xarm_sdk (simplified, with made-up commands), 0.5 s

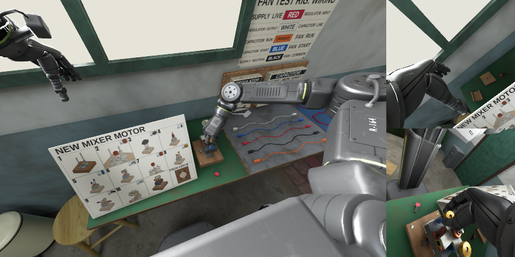R 398 -199 956, 0 0 -100, -49 87 0, 12, tips 13 23 104, 22 43 105, 5 53 105, -8 34 50, -18 33 45. L 499 176 1219, 0 0 -100, -100 0 0, 81, tips 13 10 103, 18 -89 104, 3 -90 105, -11 -90 102, -24 -88 86. Base. Camera 128 -25 1389, 63 -20 -75, -31 -95 0
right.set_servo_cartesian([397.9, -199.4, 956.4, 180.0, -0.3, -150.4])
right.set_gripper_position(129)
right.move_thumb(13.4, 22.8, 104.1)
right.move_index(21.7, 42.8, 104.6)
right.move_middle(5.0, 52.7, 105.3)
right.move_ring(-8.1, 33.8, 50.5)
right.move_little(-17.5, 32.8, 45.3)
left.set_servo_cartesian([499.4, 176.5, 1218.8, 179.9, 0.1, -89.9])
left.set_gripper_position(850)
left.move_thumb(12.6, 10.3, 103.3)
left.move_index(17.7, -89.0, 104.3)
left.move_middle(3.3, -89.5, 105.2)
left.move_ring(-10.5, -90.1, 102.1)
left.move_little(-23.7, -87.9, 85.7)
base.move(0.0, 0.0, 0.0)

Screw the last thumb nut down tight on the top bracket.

right.set_servo_cartesian([398.1, -199.4, 957.0, 180.3, 0.0, -174.5])
right.set_gripper_position(0)
right.move_thumb(14.4, 48.5, 94.2)
right.move_index(17.0, 34.0, 100.6)
right.move_middle(4.8, 36.7, 98.3)
right.move_ring(-8.2, 33.8, 48.8)
right.move_little(-17.5, 33.8, 44.1)
left.set_servo_cartesian([499.1, 176.7, 1218.9, 179.8, 0.0, -89.9])
